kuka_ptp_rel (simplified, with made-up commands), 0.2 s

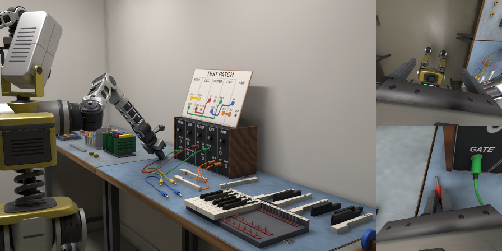R joints 113 20 140 87 -46 -11 -97, 438 -635 16, 33 -55 -77, -86 -51 0, 13. L joints 154 2 -111 59 153 -110 57, 342 -4 464, 0 0 -100, 0 -100 0, 110. Torso joints 390. Base. Camera -1471 34 495, 91 -39 -16, -39 -92 0

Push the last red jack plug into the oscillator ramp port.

R: PTP_REL {A1 0.66, A2 0.04, A3 -0.02, A4 0.27, A5 -0.43, A6 0.25, A7 -0.01}
R: GRIP(0.0)
L: PTP_REL {A1 0.02, A2 0.05, A3 0.00, A4 0.08, A5 0.01, A6 0.03, A7 0.01}
